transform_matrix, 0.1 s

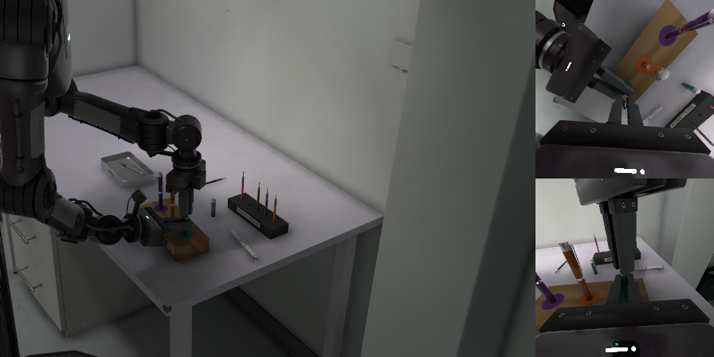R 375 29 74, 92 33 -21, 34 -94 0, 9. L 375 28 113, 0 0 -100, 60 80 0, 9. Base. Camera 204 -1387 998, 22 85 -48, 97 -22 6
right matrix: 0.198 0.338 0.920 0.375 0.068 -0.941 0.331 0.029 0.978 -0.003 -0.209 0.074; gripper: 0.009
left matrix: -0.800 0.600 -0.004 0.375 0.600 0.800 0.003 0.028 0.004 0.000 -1.000 0.113; gripper: 0.009
base: 0.000 0.000 0.000

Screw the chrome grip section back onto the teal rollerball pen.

right matrix: 0.197 0.339 0.920 0.374 0.070 -0.941 0.332 0.029 0.978 -0.001 -0.209 0.075; gripper: 0.000
left matrix: -0.800 0.600 -0.001 0.375 0.600 0.800 0.000 0.031 0.001 0.000 -1.000 0.113; gripper: 0.000
